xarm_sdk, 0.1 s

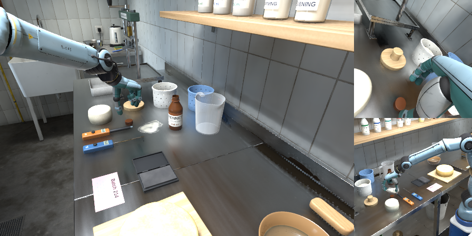R 682 456 81, 1 5 -100, 82 57 3, 69, tips 18 12 148, 28 99 149, 8 99 149, -12 48 79, -26 46 71. Camera 553 -372 479, 35 80 -49, 92 -40 0
arm.set_servo_cartesian([682.5, 455.8, 81.4, 178.1, -1.9, 125.0])
arm.set_gripper_position(517)
arm.move_thumb(18.1, 12.2, 148.1)
arm.move_index(28.0, 99.5, 149.4)
arm.move_middle(7.7, 99.5, 148.9)
arm.move_ring(-11.8, 47.6, 78.9)
arm.move_little(-25.7, 46.5, 71.1)

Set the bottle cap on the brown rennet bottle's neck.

arm.set_servo_cartesian([681.3, 455.1, 68.7, 178.0, -2.0, 125.0])
arm.set_gripper_position(485)
arm.move_thumb(18.1, 16.2, 148.1)
arm.move_index(28.0, 97.0, 149.4)
arm.move_middle(7.7, 96.5, 148.9)
arm.move_ring(-11.8, 47.7, 79.5)
arm.move_little(-25.3, 46.3, 71.5)
